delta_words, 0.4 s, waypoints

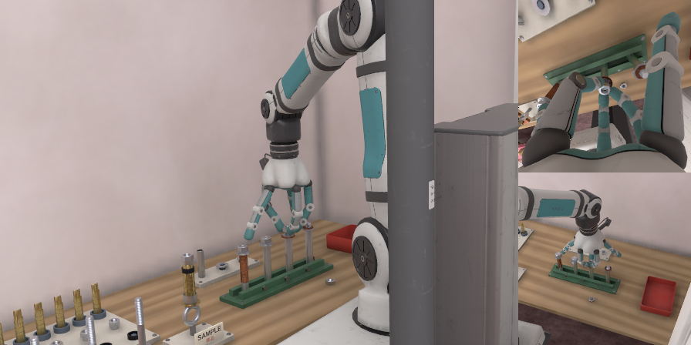R 39 398 1340, 0 100 0, 87 0 -49, 15, tips 0 -15 146, 100 -33 140, 8 13 147, -10 11 146, -104 -34 136. Camera 1337, -1 20 98, 100 5 0

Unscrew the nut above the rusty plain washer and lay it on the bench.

R right 0 ccw 50 close 15t500512493i500500501m494489493r508493495l510503506
